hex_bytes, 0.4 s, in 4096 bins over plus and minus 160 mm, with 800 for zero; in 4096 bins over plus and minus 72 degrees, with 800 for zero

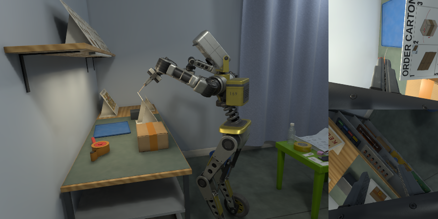R 185 238 2023, -26 93 27, 86 35 -36, 54. L -151 187 1616, -76 64 6, 64 76 -5, 0. Base. Camera 556, -1 23 97, 100 6 0

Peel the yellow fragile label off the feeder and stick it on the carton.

800800800800800800826800800800800800800FFF8C7821987
